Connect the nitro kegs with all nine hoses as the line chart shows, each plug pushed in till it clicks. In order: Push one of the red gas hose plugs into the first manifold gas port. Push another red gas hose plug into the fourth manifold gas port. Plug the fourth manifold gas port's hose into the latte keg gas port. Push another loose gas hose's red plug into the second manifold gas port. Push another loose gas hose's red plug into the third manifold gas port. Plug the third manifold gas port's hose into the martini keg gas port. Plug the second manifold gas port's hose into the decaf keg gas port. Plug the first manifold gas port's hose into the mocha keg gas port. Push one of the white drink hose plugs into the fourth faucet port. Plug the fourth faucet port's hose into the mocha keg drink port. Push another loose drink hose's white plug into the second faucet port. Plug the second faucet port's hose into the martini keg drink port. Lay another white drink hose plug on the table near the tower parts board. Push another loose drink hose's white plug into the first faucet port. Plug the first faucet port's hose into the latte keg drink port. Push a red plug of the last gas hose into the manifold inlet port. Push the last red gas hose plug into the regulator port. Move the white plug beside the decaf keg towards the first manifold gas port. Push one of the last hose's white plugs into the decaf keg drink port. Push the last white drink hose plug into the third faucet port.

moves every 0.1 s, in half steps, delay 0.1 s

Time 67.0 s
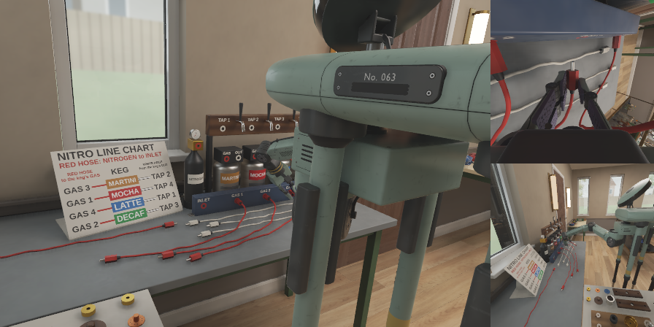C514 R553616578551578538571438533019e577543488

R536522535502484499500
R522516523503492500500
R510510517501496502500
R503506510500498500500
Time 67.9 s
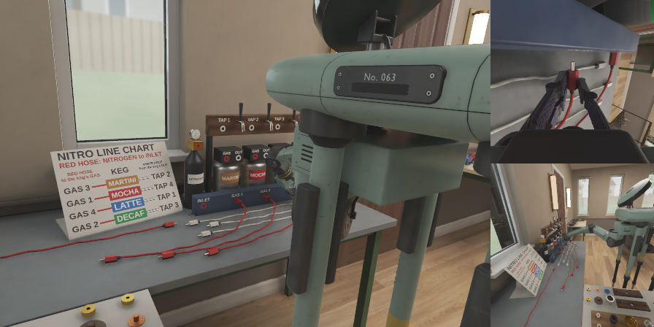C514 R560620586547577544567437539019e581548488

hold
hold
R500500507500498500500
R498502514500496500500
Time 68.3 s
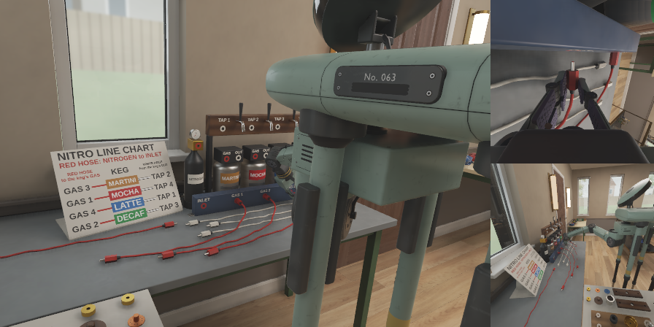C514 R560621586547577544567437539019e581548488

R495504516
R492502513e485500506
R493500510
R494498509
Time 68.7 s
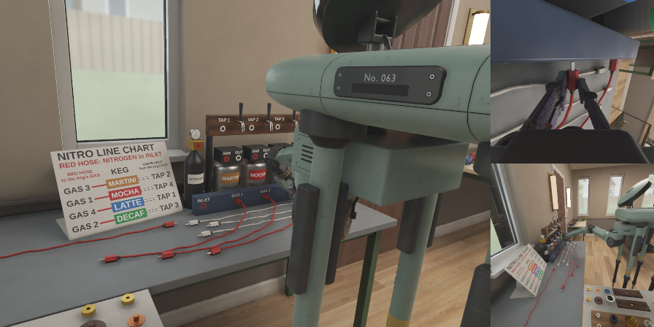C514 R559621589546577544566437540019e579549489

R496500508
R498500507
hold
R498502504
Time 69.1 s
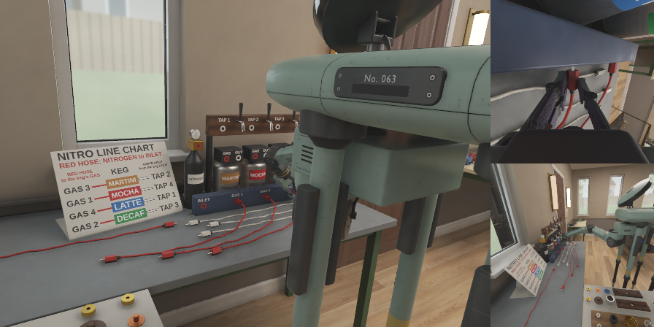C514 R558621590546577544566437540019e577550490

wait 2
R496502505
R493500510501498502500
R492502516
R490502520
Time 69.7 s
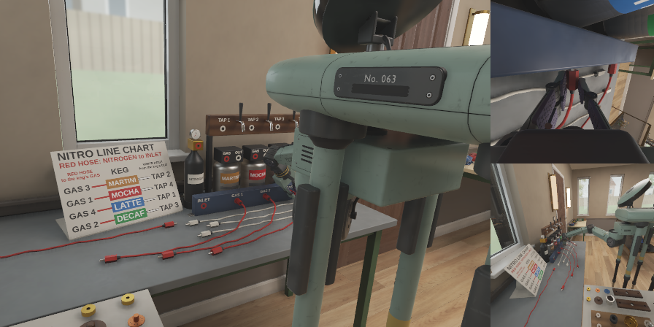C514 R558621591546577544567437540019e576550490

R490502520504498502500
R488504524506496501500
R487504527
R487502527504496502500
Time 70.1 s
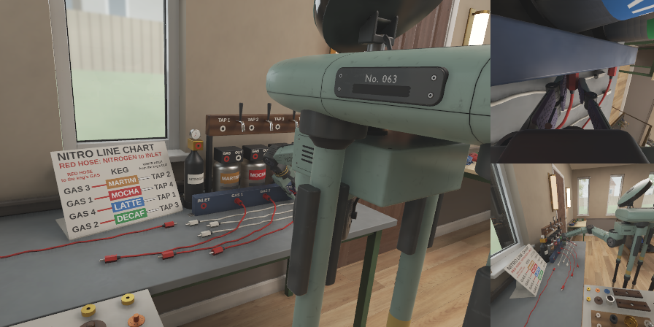C514 R557621592546577544567437540019e575551491

hold
R490502520
R494502512504498502500
R496502505503498500500
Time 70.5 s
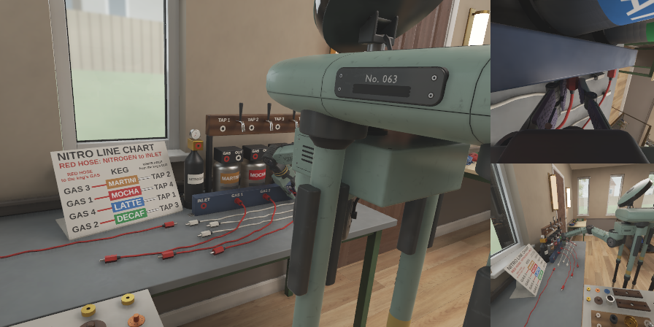C514 R557621593546577544567437541019e574552491

R500500500502500499500
R500500497
R502500496500500500500
hold
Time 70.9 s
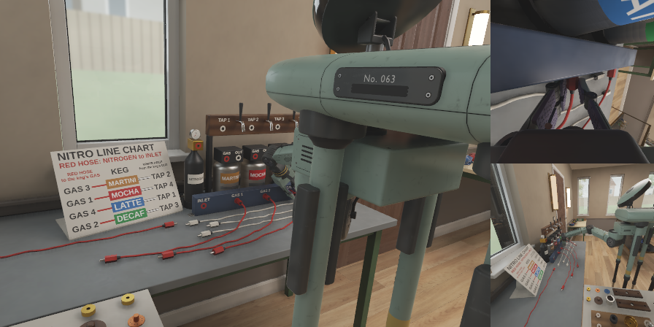C514 R557621593546577545566437540019e575551491

hold
R499500498500500500510
R498498497
R493488490
R486472481498500501500e504472495
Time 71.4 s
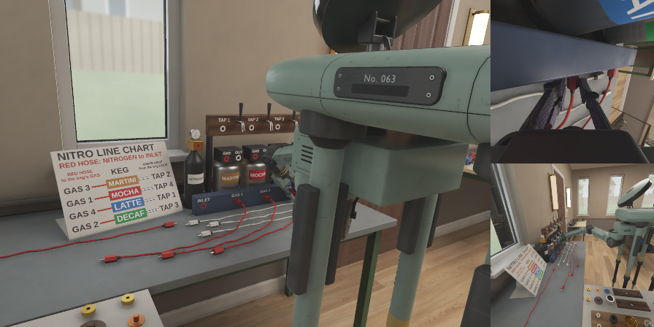C514 R556620592546577545566437540027e575551491

R469456461495496504500e515454484
R456446440493488508500e532450476
R446446423491480514500e547448466
R440452412486474518500e554452458
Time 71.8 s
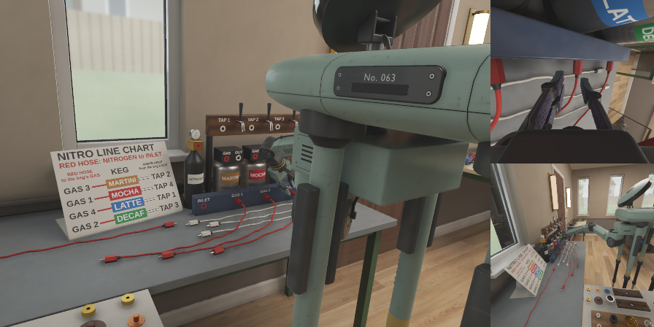C514 R549611582540580545566441546029e579543488

R436464403483466517500e557464456
R432478398483460515500e565500460
R430490392485454513500
R432498391484450512500
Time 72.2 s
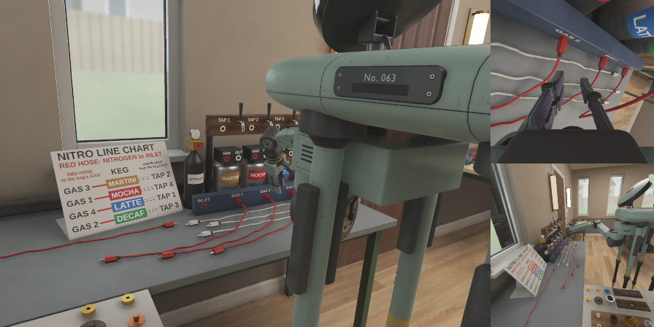C514 R535604561519588544557454568029e591536479

R431500390483446510500
R430502388482446509500e532508476
R431502390480446507500e523506483
R431500390479446505500e514510492
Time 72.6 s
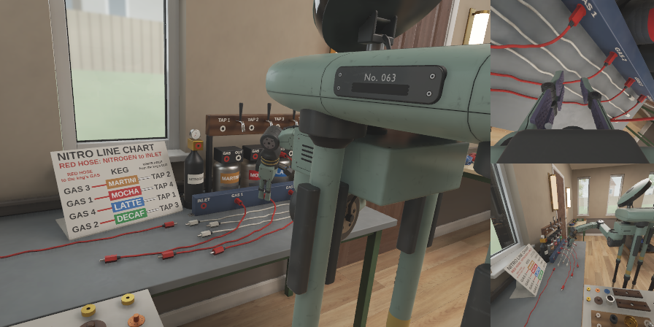C514 R519603535495594534524468591029e602538471

R431502387481446504500e504512499
R431502387481446501500e494514509
R432500388480446500500e484514519
R434500390479448498500e471512529
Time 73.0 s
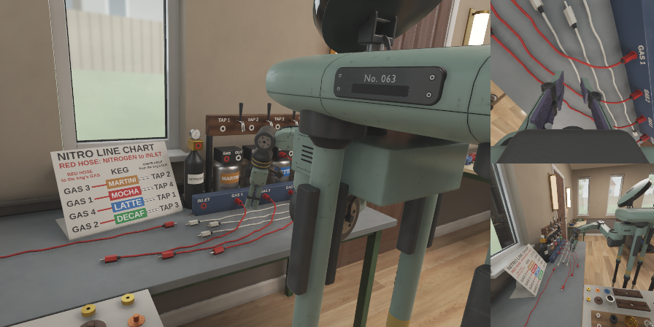C514 R506604513485597520492479597029e602540472

R431502387480446497500e462510536
R434504390482448496500e451510541
R438512396482450493500e437512546
R443524403485454493500e432514546
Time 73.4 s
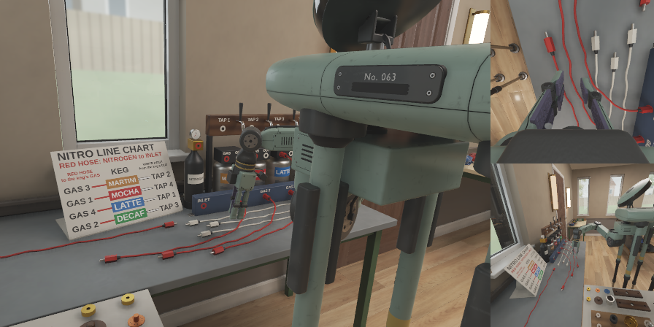C514 R493604489485599501454492589029e594541479

R460542433489468496500
R476554458493480498500
R489550481496490498500
R496536495
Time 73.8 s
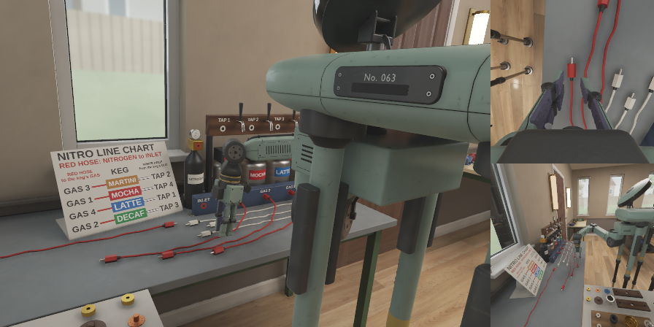C514 R485614476489599491436500577029e582546487

R501520502
R500508500
R500502500
hold
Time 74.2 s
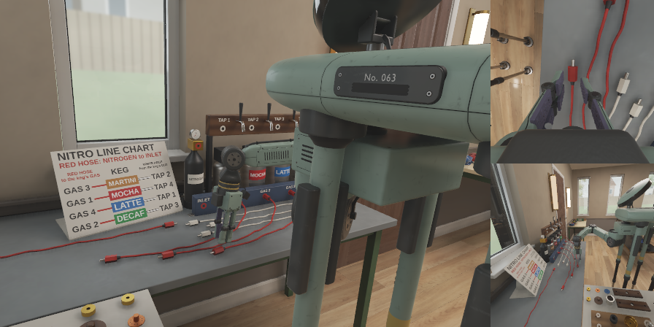C514 R485617476490599491436500577029e581549488

hold
hold
R500512500e500498500
R500526500500502500500
R500538500
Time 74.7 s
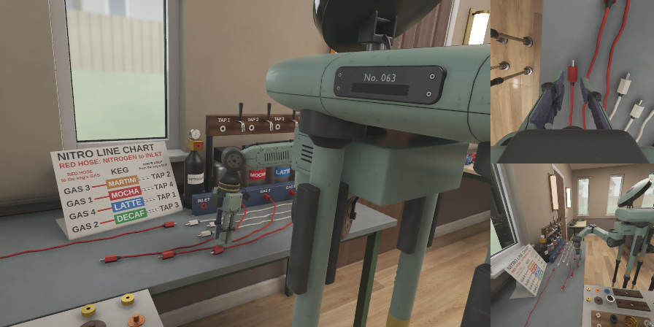C514 R485619476489599491436500577029e581549488

R499542498500502500500
R500534500
R500522500
R500512500
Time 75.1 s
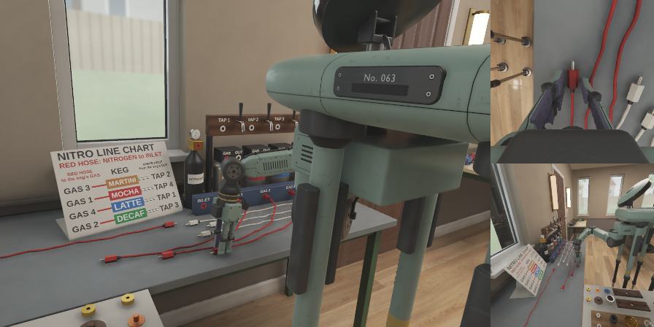C514 R485627476490599491437501578029e581553489

hold
hold
R500502500500500500471
hold
hold
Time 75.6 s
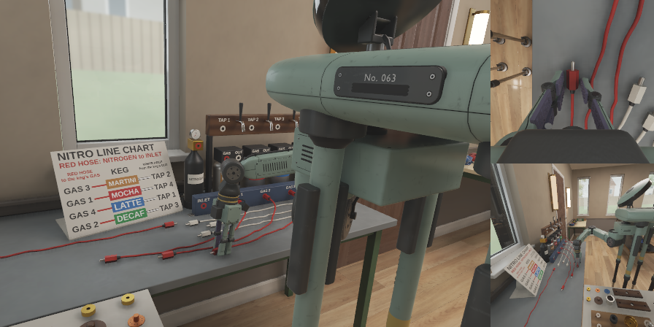C514 R485628476490599491437501578029e580553489

hold
hold
hold
hold
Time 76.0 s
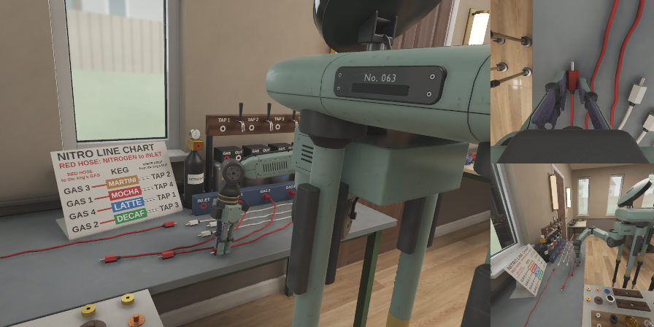C514 R485628476490599491437501578020e580553489

hold
hold
hold
R501494502
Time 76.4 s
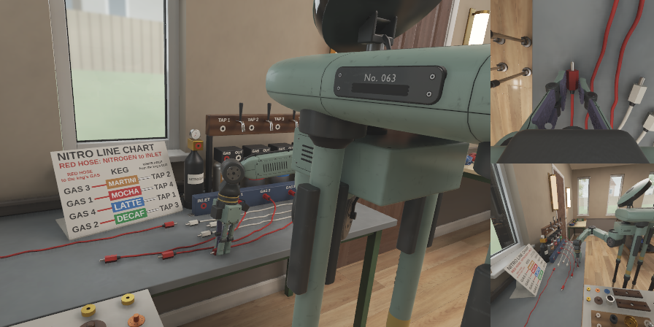C514 R485628476490599491437501578019e580553489

R500478503501502502500
R498450511500508500500e505468494
R497420527500518500500e504454489
R494406546500534500500e503450488
